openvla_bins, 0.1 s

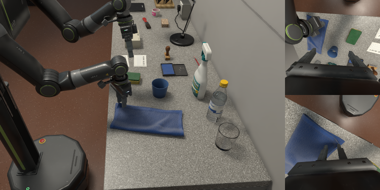R -97 34 1103, -1 74 67, -58 -55 60, 31. L -53 -203 1081, 17 88 45, -5 -45 89, 110. Camera 1716, 2 -75 -67

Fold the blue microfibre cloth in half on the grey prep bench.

127 131 131 128 128 128 72 128 128 128 128 128 128 255
